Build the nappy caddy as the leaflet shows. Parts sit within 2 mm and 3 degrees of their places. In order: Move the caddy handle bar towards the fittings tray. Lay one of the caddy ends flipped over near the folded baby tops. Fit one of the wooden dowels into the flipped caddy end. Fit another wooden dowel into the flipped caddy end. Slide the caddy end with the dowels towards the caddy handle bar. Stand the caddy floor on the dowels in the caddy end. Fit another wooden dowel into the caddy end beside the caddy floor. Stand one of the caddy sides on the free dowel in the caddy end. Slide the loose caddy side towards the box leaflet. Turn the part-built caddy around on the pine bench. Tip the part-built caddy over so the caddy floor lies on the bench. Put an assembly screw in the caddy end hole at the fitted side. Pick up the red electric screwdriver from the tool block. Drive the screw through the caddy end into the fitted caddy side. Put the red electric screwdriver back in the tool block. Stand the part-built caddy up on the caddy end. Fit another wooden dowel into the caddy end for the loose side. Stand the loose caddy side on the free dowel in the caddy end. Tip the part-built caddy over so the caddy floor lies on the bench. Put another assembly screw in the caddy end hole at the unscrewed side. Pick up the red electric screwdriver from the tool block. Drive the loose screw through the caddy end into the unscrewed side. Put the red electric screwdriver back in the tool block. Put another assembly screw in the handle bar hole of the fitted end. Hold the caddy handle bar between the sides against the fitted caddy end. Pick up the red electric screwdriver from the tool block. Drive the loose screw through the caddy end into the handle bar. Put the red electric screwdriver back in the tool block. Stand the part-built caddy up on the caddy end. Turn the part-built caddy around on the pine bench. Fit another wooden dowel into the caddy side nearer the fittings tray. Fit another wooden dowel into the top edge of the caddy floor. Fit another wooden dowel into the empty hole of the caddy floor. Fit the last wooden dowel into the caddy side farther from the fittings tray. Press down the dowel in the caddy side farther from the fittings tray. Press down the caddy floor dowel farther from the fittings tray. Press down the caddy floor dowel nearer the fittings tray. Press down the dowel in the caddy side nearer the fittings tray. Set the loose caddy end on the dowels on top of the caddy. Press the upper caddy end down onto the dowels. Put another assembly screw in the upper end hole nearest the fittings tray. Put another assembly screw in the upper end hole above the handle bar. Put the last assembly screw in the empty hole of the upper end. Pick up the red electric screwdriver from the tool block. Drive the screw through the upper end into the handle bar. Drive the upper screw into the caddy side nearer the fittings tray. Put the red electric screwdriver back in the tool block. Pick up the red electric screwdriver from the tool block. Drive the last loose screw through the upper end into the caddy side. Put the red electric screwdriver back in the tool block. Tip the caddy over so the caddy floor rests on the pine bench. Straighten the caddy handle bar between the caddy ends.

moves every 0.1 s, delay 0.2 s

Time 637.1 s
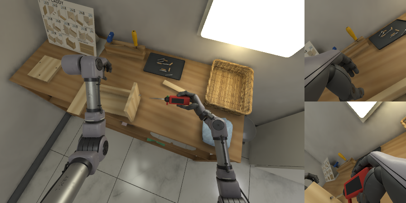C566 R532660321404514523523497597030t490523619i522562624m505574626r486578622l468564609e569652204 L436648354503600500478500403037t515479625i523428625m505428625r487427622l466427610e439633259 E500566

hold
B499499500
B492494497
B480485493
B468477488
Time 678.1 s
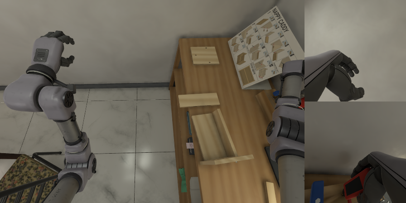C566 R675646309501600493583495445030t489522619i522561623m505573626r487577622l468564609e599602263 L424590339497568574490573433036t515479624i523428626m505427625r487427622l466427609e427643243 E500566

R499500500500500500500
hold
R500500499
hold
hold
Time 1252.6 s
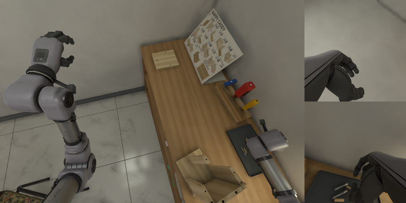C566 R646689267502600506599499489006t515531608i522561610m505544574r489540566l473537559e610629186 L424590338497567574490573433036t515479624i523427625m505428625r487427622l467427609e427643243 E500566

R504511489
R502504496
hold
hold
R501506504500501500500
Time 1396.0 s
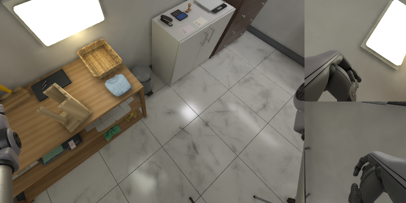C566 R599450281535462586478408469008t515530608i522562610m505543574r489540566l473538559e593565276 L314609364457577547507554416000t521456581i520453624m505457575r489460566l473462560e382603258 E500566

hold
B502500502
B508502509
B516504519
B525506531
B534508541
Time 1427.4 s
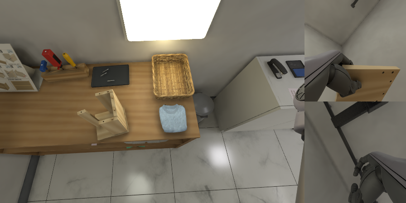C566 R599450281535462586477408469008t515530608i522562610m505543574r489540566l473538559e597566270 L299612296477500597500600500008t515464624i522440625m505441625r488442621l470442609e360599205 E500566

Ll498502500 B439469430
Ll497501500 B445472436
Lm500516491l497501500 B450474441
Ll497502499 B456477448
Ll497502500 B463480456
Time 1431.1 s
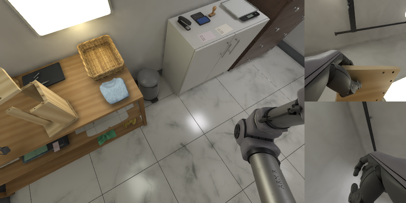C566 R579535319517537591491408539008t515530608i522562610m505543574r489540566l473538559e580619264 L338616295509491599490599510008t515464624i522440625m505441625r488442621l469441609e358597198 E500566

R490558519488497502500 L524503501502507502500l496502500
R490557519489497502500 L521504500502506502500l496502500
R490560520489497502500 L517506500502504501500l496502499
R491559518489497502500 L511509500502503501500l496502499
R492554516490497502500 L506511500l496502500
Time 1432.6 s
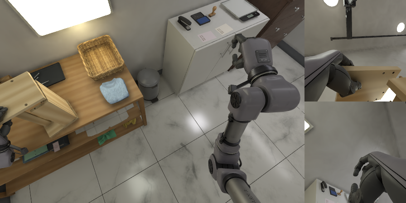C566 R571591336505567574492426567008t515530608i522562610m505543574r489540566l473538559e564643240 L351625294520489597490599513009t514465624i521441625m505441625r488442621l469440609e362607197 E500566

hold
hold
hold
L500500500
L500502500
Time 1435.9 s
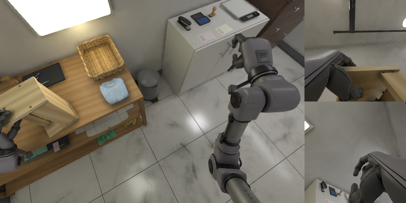C566 R571591336505567574492426567008t515530608i522562610m505543574r489540566l473538559e564643240 L351633289519493598497600508037t515479624i523428625m505427625r487428622l466426610e363609194 E500566

L495502470
L496502478
L498501488
hold
hold
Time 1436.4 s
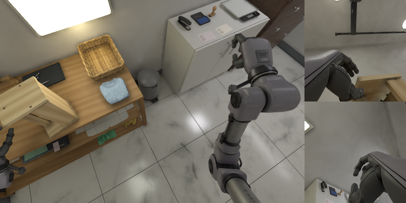C566 R571591336505567574492426567008t515530608i522562610m505543574r489540566l473538559e564643240 L348633276519493598497600508037t515479624i523428625m505427625r487428622l466426610e362603189 E500566

hold
hold
L510498494507498496500
L521495488514497491500
L528491485520496485500
L527486486522497481500
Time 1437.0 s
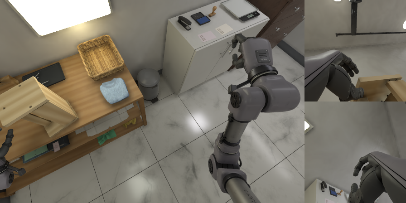C566 R571591336505567574492426567008t515530608i522562610m505543574r489540566l473538559e564643240 L350632274517486598500599514037t515479624i523428625m505427625r487428622l466426610e364607186 E500566

L521481489522499479500
L517478491522502477500
L512478494521504477500
L508478496521506478500
L504478497521509478500
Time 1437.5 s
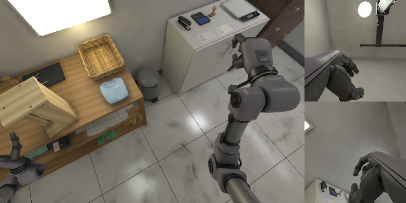C566 R571591336506567574492426567008t515530608i522562610m505543574r489540566l473538559e564643240 L361622268502448586534581548037t515479624i523428625m505427625r487428622l466426610e372618182 E500566

L501478498520511479500
L499480498520512480500
L497481498521513481500
L496482499522514481500
L495483501521515482500
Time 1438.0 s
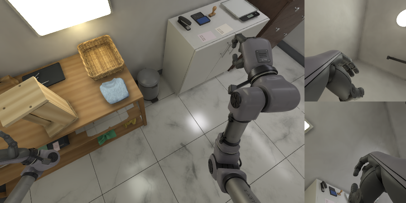C566 R571591336506567574492426567008t515530608i522562610m505543574r489540566l473538559e564643240 L362611265490423563568542561037t515479624i523428625m505427625r487428622l466426610e377625184 E500566

L494485501521515483500
L493487501522516484500
L493488502522516485500
L493489503522515485500
L493490504523516485500
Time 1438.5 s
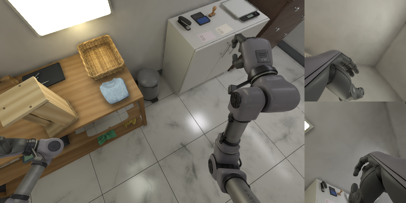C566 R571591336506567574492426567008t515530608i522562610m505543574r489540566l473538559e564643240 L358602265477409535589495546037t515479624i523428625m505427625r487428622l466426610e380629188 E500566

L493492505523516486500
L492493506523516487500
L493493506524515488500
L493494508524515488500
L494495509524515487500
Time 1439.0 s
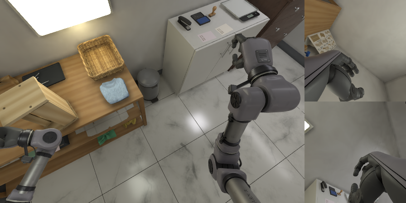C566 R571591336506567574492426567008t515530608i522562610m505543574r489540566l473538559e564643240 L354598266459409506591460510037t515479624i523428625m505427625r487428622l466426610e381631194 E500566

L495496510524515487500
L495496510524515488500
L496497512525514488500
L497497513525514487500
L499498515525514487500
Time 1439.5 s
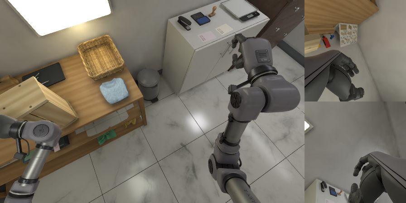C566 R571591336506567574492426567008t515530608i522562610m505543574r489540566l473538559e564643240 L350596270438423483577446466037t515479624i523428625m505427625r487428622l466426610e382633200 E500566

L499497516525514487500
L500498516524514487500
L502497518525514486500
L504497519525513486500
L505496520525513486500
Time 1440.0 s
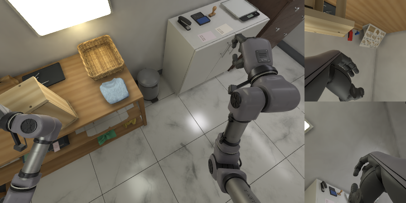C566 R571591336506567574492426567008t515530608i522562610m505543574r489540566l473538559e564643240 L349596277417451473551454427037t515479624i523428625m505427625r487428622l466426610e383633205 E500566

L507496521524513485500
L508496521524513485500
L510496521524512484500
L512495522523512483500
L514493523523513483500
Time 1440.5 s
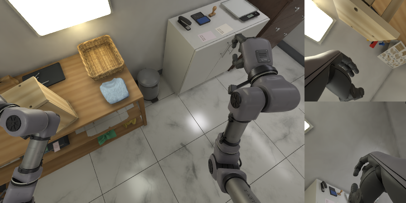C566 R571591336506567574492426567008t515530608i522562610m505543574r489540566l473538559e564643240 L352595288403487479523481404037t515479624i523428625m505427625r487428622l466426610e384634212 E500566

L516492523523513483500
L518492523522513482500
L520491523521513481500
L522490524521513480500
L523489523521513480500
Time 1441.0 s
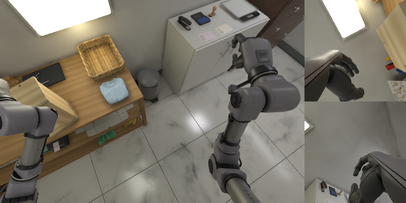C566 R571591336506567574492426567008t515530608i522562610m505543574r489540566l473538559e564643240 L360593301403523504500517401037t515479624i523428625m505427625r487428622l466426610e386634218 E500566

L525488522520513480500
L527488521518513479500
L530486521518514478500
L532486521517515478500
L534487520515515478500
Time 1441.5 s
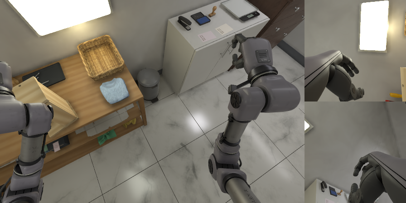C566 R571591336506567574492426567008t515530608i522562610m505543574r489540566l473538559e564643240 L374588313422550537492551414037t515479624i523428625m505427625r487428622l466426610e389635225 E500566

L537486519514516477500
L541487520513517476500
L543490521511518477500
L548496523508519478500
L552503525505520482500
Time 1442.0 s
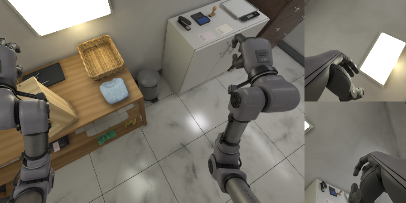C566 R571591336506567574492426567008t515530608i522562610m505543574r489540566l473538559e564643240 L394582324460562568497573432037t515479624i523428625m505427625r487428622l466426610e399637234 E500566

L550513525501518488500
L543520522498514495500
L532520516496510500500
L523517511496508502500
L511510506498504502500
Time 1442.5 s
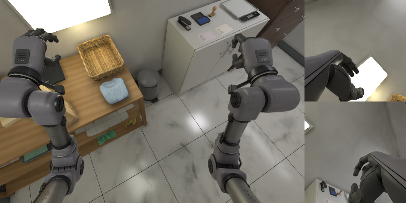C566 R571591336506567574492426567008t515530608i522562610m505543574r489540566l473538559e564643240 L420587336495565576495576435037t515479624i523428625m505427625r487428622l466426610e423643242 E500566

hold
hold
hold
hold
B500502505
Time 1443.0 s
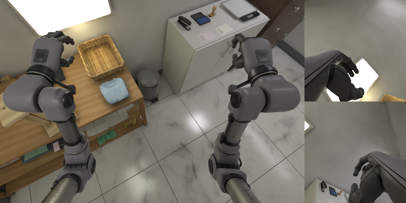C566 R571591336505567574492426567008t515530608i522562610m505543574r489540566l473538559e564643240 L424590338498567574490574433037t515479624i523428625m505427625r487428622l466426610e427643243 E500566

B499505515
B499509527
B498513538
B497517549
B496520558
B496522565
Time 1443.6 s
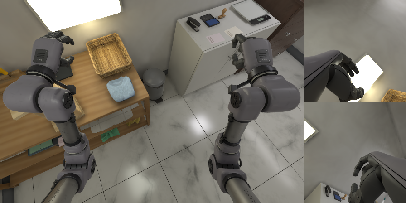C566 R571591336506567574492426567008t515530608i522562610m505543574r489540566l473538559e562643241 L424590338498567574490574433037t515479624i523428625m505427625r487428622l466426610e424643241 E500566

B495524572
B495526578
B494528582
B494528583
B494528583
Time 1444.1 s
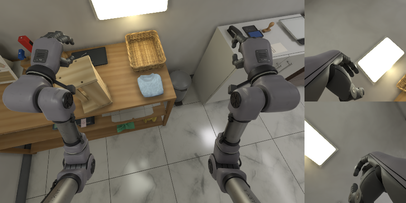C566 R571591336506567574492426567008t515530608i522562610m505543574r489540566l473538559e561643242 L424590338498567574490574433037t515479624i523428625m505427625r487428622l466426610e423643240 E500566

B494528583
B494528582
B495526577
B495524570
B496522565
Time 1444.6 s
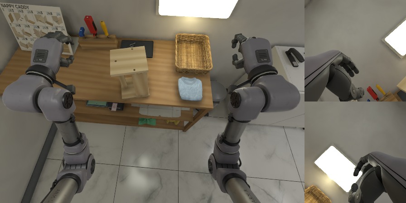C566 R571591336506567574492426567008t515530608i522562610m505543574r489540566l473538559e561643242 L424590338498567574490574433037t515479624i523428625m505427625r487428622l466426610e424643241 E500566

B496519557
B497516548
B498512535
B499508524
B499505514
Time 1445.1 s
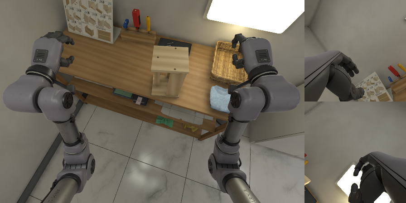C566 R571591336506567574492426567008t515530608i522562610m505543574r489540566l473538559e563643241 L424590338498567574490574433037t515479624i523428625m505427625r487428622l466426610e425643242 E500566

hold
hold
hold
hold
hold
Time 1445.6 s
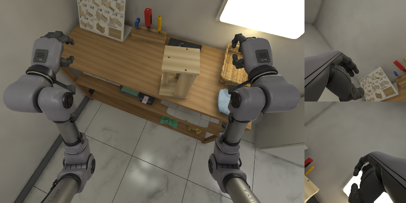C566 R571591336506567574492426567008t515530608i522562610m505543574r489540566l473538559e564643240 L424590338498567574490574433037t515479624i523428625m505427625r487428622l466426610e426643243 E500566

Rt500501501i500501500
Rt512507503i501509504m500500506r500500501
Rt535523500i503535510m500511531r500499516l500499507
Rt546540489i506560502m500553551r499525548l499509530
Rt537554474i507569483m500597530r494577548l491546544
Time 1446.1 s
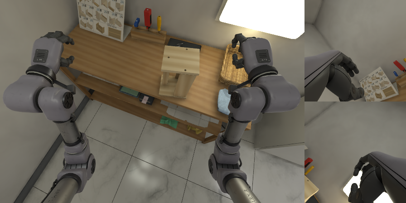C566 R571591336505567574492426567007t521533610i523567612m505543578r489540567l473538559e564643240 L424590338498567574490574433037t515479624i523428625m505427625r487428622l466426610e426643243 E500566

Rt508555465m500599497r492598519l485576526
Rt492538474r493578489l485572501
Rt488519487i500503497m500514490
Rt495502500i498488512m500494504r499510492
Rt497486509i495459527m500455520r502481512l500498501
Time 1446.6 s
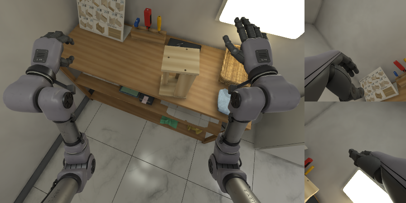C566 R571591336505567574492426567030t560600576i530642599m505650606r481635606l458611596e564643240 L424590338498567574490574433037t515479624i523428625m505427625r487428622l466426610e426643243 E500566

Rt491471513i492428527m500413501r506434514l508462513
Rt479459509i492420514m500407465r508405483l515428495
Rt469456499m500441452r506425454l514429471
Rm500480463r502464449l508458460
Rt485483495i499491497
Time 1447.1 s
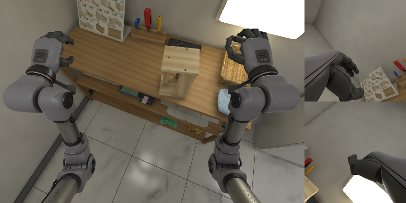C566 R571591336506567574492426567000t544571588i522564629m505551599r488557607l469562599e564643240 L424590338498567574490574433037t515479624i523428625m505427625r487428622l466426610e426643243 E500566

Rt492493497m500499495r500499491
R499501502499500500500t495498496i500501500l500499494
R495508512495498501500t497497497i500499500m500500499l500500495
R489517525490496502500
R484524536487494502500
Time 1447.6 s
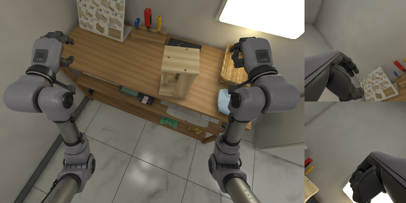C566 R570591336505568573492427568000t523546582i521548625m505544574r489540566l473537562e563643242 L424590338498567574490574433037t515479624i523428625m505427625r487428622l466426610e426643243 E500566

R480528541484493502500
R480529541484494503500
R481526538485494503500
R483525535486494502500
R484523534486495502500
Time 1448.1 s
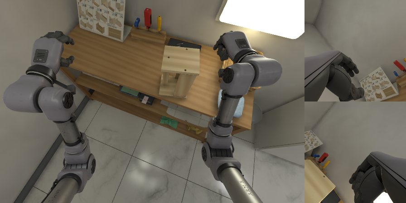C566 R562605354495584554488445583000t521544580i520547624m505544574r489540566l473537559e555635255 L424590338498567574490574433037t515479624i523428625m505427625r487428622l466426610e427643243 E500566

R486520530488496502500
R488516524491496501500
R493513517494497501500
R495509512496499501500
R497505506
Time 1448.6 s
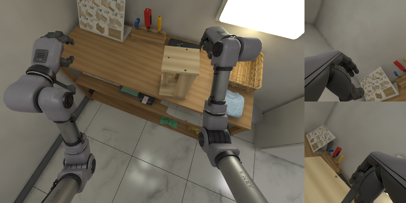C566 R554616369488593535481463591000t521544580i520547624m505544574r489540566l473537559e552625266 L424590338498567574490574433037t515479624i523428625m505427625r487428622l466426610e427643243 E500566

R498501502499500500500
hold
hold
hold
hold
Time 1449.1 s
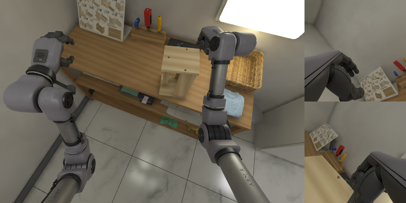C566 R553617371487594532481466592000t521544580i520547624m505544574r489540566l473537559e552623267 L424590338498567574490574433037t515479624i523428625m505427625r487428622l466426610e426643243 E500566

R499510499
R499519498
R498523497
R499519498
R500513499
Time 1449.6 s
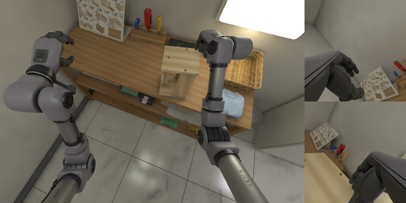C566 R553623370487594532481466592000t521544580i520547624m505544574r489540566l473537559e551626264 L424590338498567574490574433037t515479624i523428625m505427625r487428622l466426610e426643243 E500566

R501508499
R501507498
R501508498
R501508498
hold
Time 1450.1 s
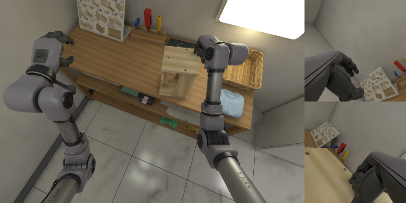C566 R553627370487594533481465592000t521544580i520547625m505544574r489540566l473537559e552628262 L424590338498567574490574433037t515479624i523428625m505427625r487428622l466426610e426643243 E500566

hold
R501509498
R501512497
R501514496
R500517496
R500520496
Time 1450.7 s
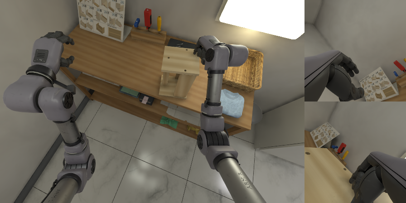C566 R553627369486593534481464592000t521544580i521548625m505544574r489540566l473537559e552629261 L424590338498567574490574433037t515479624i523428625m505427625r487428622l466426610e426643242 E500566

R500522495i500497499
R500524495
R500526495
R500527496
R500528495
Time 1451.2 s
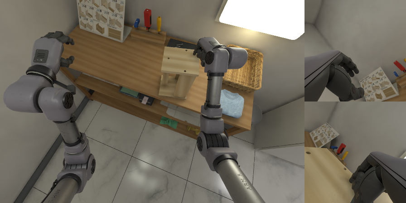C566 R553628369486592535482462591000t521544580i521549625m505544574r489540566l473537559e552631260 L424590338498567574490574433037t515479624i523428625m505427625r487428622l466426610e426644242 E500566

R500528495i500496499
R500529495
hold
Ri500495498
hold
Ri500494498
hold
R500530495
hold
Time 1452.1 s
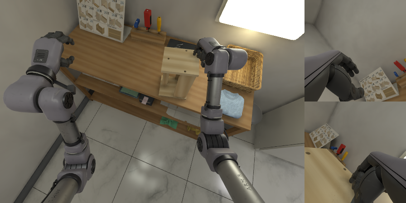C566 R553628369485592536482462590000t521544580i521549625m505544574r489540566l473537559e552631259 L424590338498567574490574433037t515479624i523428625m505427625r487428622l466426610e426644242 E500566

R500530494
hold
Ri499494498
R500531494
hold
hold
Ri499493497
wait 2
Ri499492497
hold
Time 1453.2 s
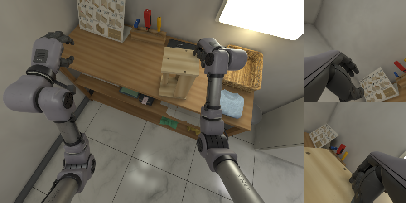C566 R553628369485592536482461590000t521544580i521549625m505544574r489540566l473537559e552631259 L424590338498567574490574433037t515479624i523428625m505427625r487428622l466426610e426644242 E500566

hold
R499524497
R499516500i499491496
R499506501
R499498501
